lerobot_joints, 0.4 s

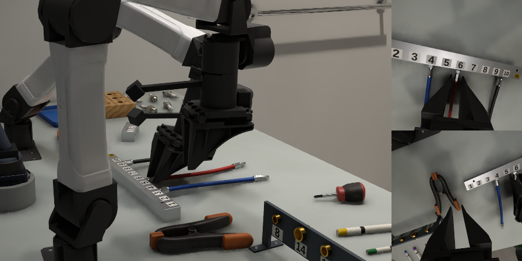R joints 19 -1 106 76 90 23, 267 -210 920, -2 0 -100, 8 100 0, 21. L joints 48 47 64 83 81 55, 269 -24 826, -28 8 -96, -13 98 12, 22. Camera -97 -1124 1278, 36 88 -30, 93 -37 2
{"right_j1.pos": 18.8, "right_j2.pos": -0.7, "right_j3.pos": 105.8, "right_j4.pos": 75.8, "right_j5.pos": 89.6, "right_j6.pos": 23.3, "right_grip.pos": 28, "left_j1.pos": 47.9, "left_j2.pos": 47.4, "left_j3.pos": 64.2, "left_j4.pos": 82.9, "left_j5.pos": 80.8, "left_j6.pos": 55.2, "left_grip.pos": 29}

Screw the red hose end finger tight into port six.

{"right_j1.pos": 18.8, "right_j2.pos": -0.7, "right_j3.pos": 105.8, "right_j4.pos": 75.8, "right_j5.pos": 89.6, "right_j6.pos": 23.3, "right_grip.pos": 28, "left_j1.pos": 47.9, "left_j2.pos": 47.9, "left_j3.pos": 62.6, "left_j4.pos": 84.5, "left_j5.pos": 80.8, "left_j6.pos": 55.5, "left_grip.pos": 29}
